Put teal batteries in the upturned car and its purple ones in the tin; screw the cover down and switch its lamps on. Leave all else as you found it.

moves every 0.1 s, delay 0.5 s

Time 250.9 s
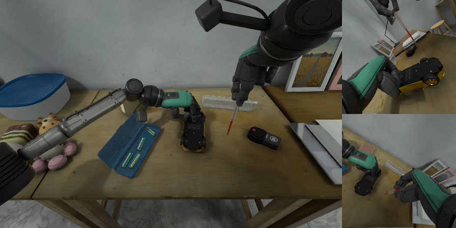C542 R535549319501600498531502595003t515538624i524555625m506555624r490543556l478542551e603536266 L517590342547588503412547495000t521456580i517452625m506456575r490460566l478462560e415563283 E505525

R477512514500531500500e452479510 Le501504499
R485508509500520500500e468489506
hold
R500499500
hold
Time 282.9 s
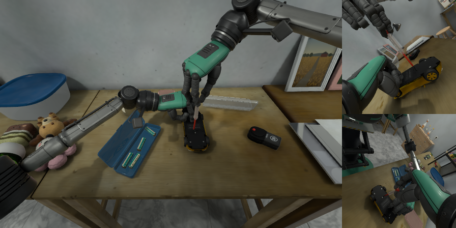C542 R516558330497600498411496454003t515538624i524555626m506555625r490543556l478542551e584522278 L517590342559581504419559495000t521456580i518458622m506456575r490460566l478462560e415569280 E505525

R499499499501551501500t502511497i498493498m500496499e515470475 Li499501499
R499500498501549501500e505464479
R499500499500547501500i498493497m500496498
R499498500501547500500e485461491
R499501500500549500500
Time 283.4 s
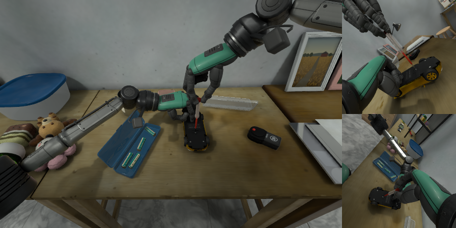C542 R517557330498600500403498525003t515537624i524555625m506556624r490543556l478542551e599517268 L517590343559581504419559495000t521456580i518457622m506456575r490460566l478462560e415570280 E505525

R499500500501551500500e467466503 Li499502499
R499500501500552500500 Li499503499
R499499501500553499500
R499499501500553499500 Li500504498
R499500501501553499500 Li501506497
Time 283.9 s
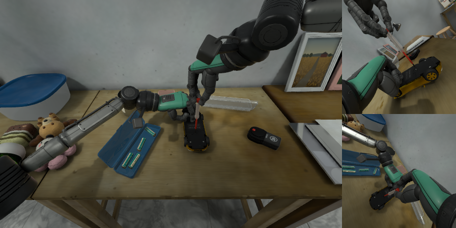C542 R516557329499600503454497589003t515538624i524555626m507556625r490543556l478542551e600501259 L517590343559581504419559495000t521456580i518457622m506456575r490460566l478462560e415569280 E505525

R499500501500553499500
R499500501500554499500e453510523 Li501506497
R499500501499554499500 Li501507497
R499501500499542499500
R499501500499522499500 Li501508496
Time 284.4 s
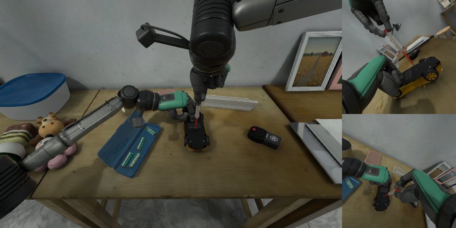C542 R516556329500600503541497591003t515538624i524555626m507556625r490543556l478542551e581488264 L517590342559581504419559495000t521456580i518457622m506456575r490460566l478462560e415569280 E505525

Li500509495
hold
R500500500
R499501500500501500500
R499501500502504499500 Li502507497
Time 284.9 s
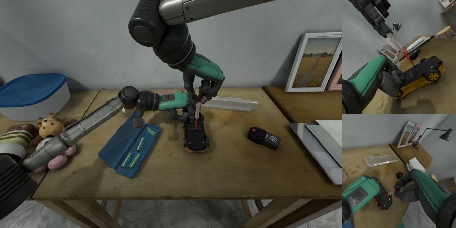C542 R516557329503600502595497532003t515538624i524555626m507556625r490543556l478542551e560492273 L517590343559581504419559495000t521456580i521458622m506456575r490460566l478462560e415569280 E505525

R499502501503507499500 Li502506497
Li502506497
hold
Li502505497
hold
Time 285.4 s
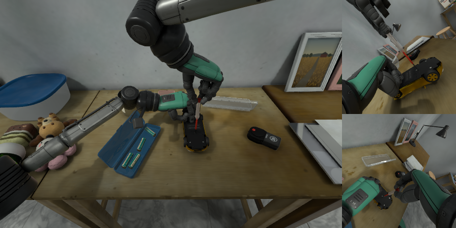C542 R516557329504600502596496529003t515538624i524555626m507556625r490543556l478542551e558492274 L517590343559581504419559495000t521456580i519461621m506456575r490460566l478462560e415569280 E505525

Li501504498
Li500503499
R500501500
R500502501
R500502501 Li500503498
R500502501 Li500503498
Li499502499
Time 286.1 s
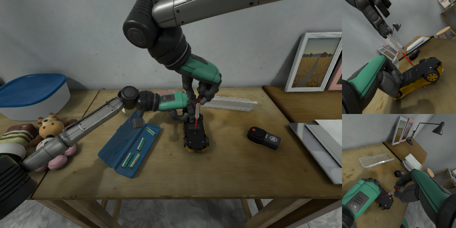C542 R516557330505600504597495523003t515538624i524555626m507556625r490543556l478542551e557493275 L517590343559581504419559495000t521456580i519460621m506456575r490460566l478462560e415569280 E505525

Li499500500
hold
hold
R504502503498500502500 Li498500500
R507502505497500504500 Li498499500
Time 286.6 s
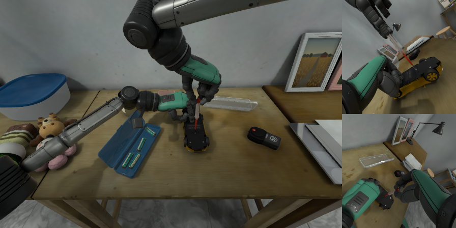C542 R516558330505600504597495523003t515538624i524555626m507556624r490543556l478542551e557493275 L517590343559581504419559495000t521456580i518459622m506456575r490460566l478462560e415569280 E505525

R506502504498501504500
R503501502499500502500 Li498499500
R500501501500497501500
R499502500500495500500
R494502496503496495500
R489502493506498491500e481494497
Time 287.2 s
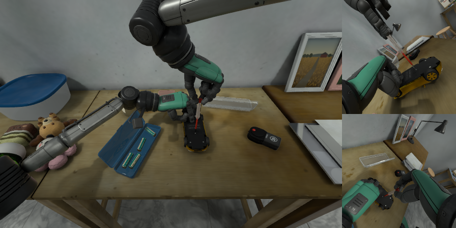C542 R517558331502600502597498523003t515538624i524555626m507556624r490543556l478542551e558494275 L517590343559581504419559495000t521456580i518458622m506456575r490460566l478462560e415569280 E505525

R490502494505499493500e483494497
R495502498502501497500
R501501501500506500500
R503501502500510501500
R507501506497509505500
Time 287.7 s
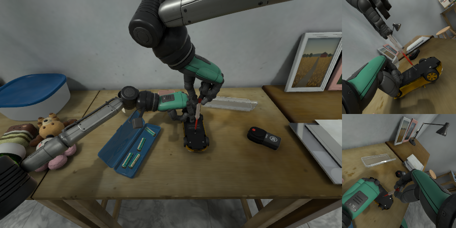C542 R516558330504600504596495528003t515538624i524555626m507556624r490543556l478542551e559493275 L517590343559581504419559495000t521456580i518459622m506456575r490460566l478462560e415569280 E505525

R511501509494504508500
R511501508495501507500
R505501504498499504500
R500501501500497501500
R498501500500495500500
